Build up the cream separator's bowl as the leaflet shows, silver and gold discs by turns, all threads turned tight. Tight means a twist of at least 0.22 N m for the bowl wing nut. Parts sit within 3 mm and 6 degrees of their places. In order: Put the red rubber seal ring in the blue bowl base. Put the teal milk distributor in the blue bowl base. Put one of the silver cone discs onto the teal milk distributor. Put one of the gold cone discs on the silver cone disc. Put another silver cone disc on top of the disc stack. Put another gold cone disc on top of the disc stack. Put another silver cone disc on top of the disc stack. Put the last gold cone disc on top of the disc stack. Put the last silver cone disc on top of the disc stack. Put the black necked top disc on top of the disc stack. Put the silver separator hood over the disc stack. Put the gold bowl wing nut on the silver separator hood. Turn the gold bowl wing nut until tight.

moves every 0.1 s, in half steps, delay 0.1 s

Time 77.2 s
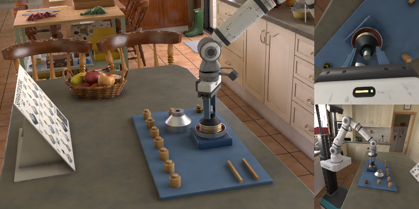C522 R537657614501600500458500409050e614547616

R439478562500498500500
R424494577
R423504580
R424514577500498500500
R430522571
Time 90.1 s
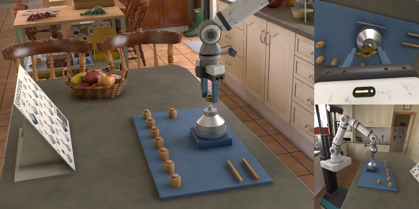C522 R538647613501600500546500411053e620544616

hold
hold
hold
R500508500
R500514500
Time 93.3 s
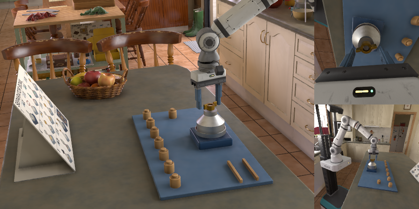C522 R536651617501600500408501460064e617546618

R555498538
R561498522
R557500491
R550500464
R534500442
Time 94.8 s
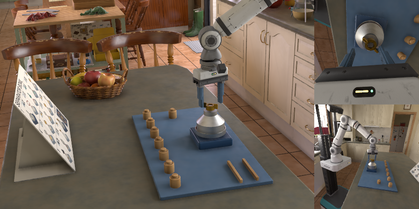C522 R540652620501600500408501460064e620544619

R555500518
R557500487
R549500458
R532498437
R512500434
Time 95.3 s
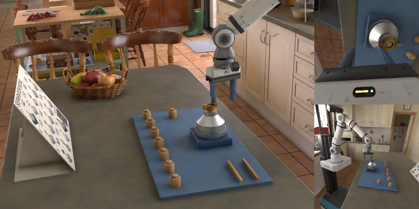C522 R552652618500600500408500460064e629540617

R483500444
R458500461
R444500486
R444502512
R454500545
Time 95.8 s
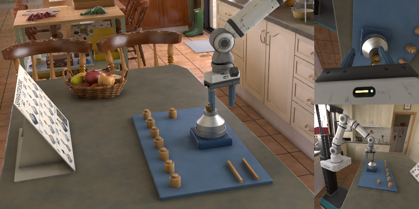C522 R545652609501600500408501460064e622544615

R467500570
R494500570
R522500554
R545500531
R555500512
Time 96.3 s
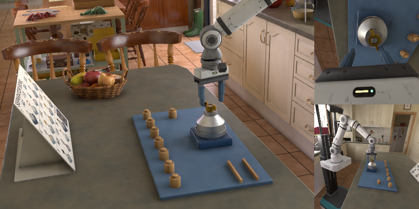C522 R542652623501600500408500460064e622543620

R556500479
R548500449
R529498434
R505500435
R476500447
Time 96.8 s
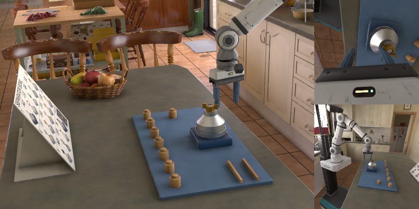C522 R553652614500600501408500460064e629540616

R451502466
R443500493
R446500521
R459500552
R469500565
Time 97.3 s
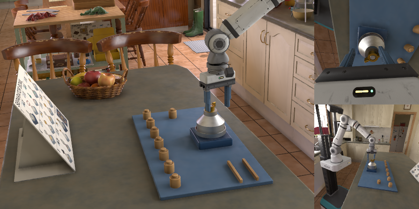C522 R542652611501600500408501460064e619545616

R476502536
R482504492
R495506467
R506506467
R509504481
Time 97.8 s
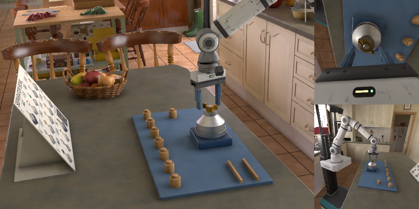C522 R537653614501600500408501460064e617546616

hold
hold
hold
R500498500500500500460
R500500500500500500460
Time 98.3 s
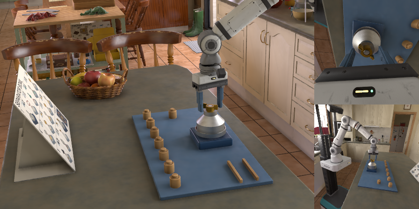C522 R538654612501600500408501460064e617546616

R500500500500500500460
R501500502500500500460
R500498500500500500460
R500500500500500500464
hold
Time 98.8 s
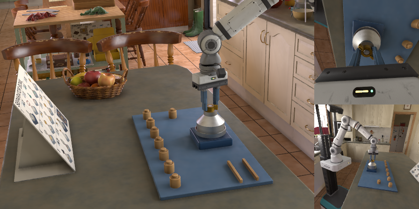C522 R538654612501600500408501460029e617546616

hold
R500500500500506500500
R500500500500542500500
R500500500500580500500
R500500500500600500500
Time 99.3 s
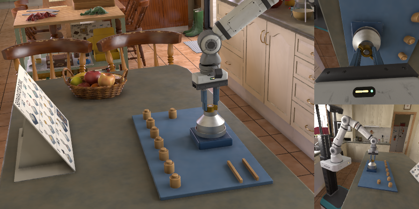C522 R538654612501600500401501487029e617546616

R500500500500604500500
R500500500500606500500
R500500500500600500500
R500500500500564500500
R500500500500526500500
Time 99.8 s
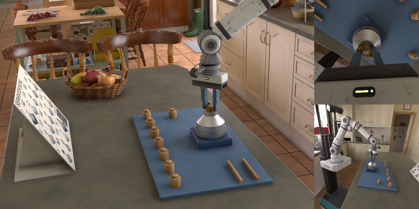C522 R538654612501600500423501564029e617546616

hold
hold
R500500500500504500540
hold
hold
hold
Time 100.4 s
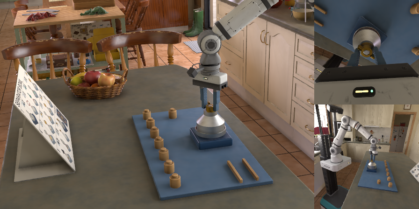C522 R538654612501600500425501566046e617546616

hold
hold
hold
hold
R500496500
R500482500
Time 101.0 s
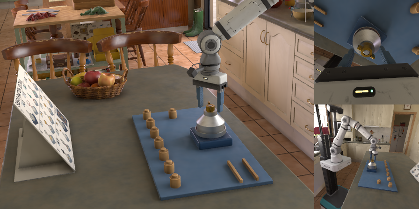C522 R538654612501600500425501566069e617546616

R502462499
R507438501
R516424502
R540426503
R564436503
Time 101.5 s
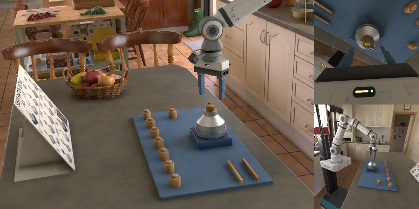C522 R542639613501600500425501566069e626542616

R580450504
R580460504
R562472502
R540482503
R520492500
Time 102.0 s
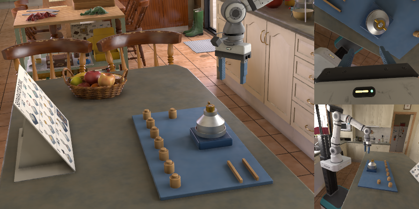C522 R559629613500600500425500566069e645536617

hold
R500498500
hold
hold
hold
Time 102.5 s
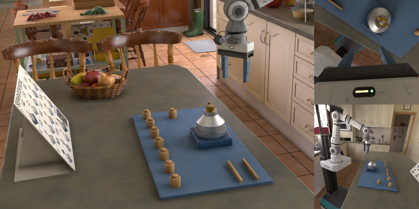C522 R559629613501600500425501566069e645536617

R500500500
hold
hold
hold
hold
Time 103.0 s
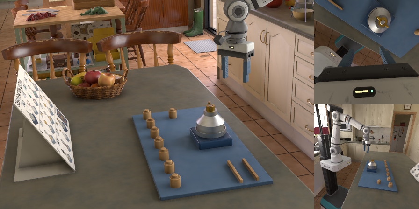C522 R559629613501600500425501566069e645536617

hold
hold
hold
hold
hold
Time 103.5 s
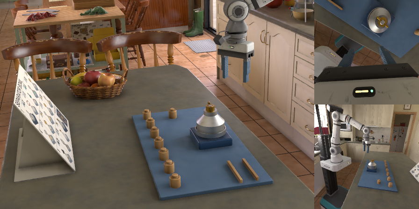C522 R559629613501600500425501566069e645536617

done
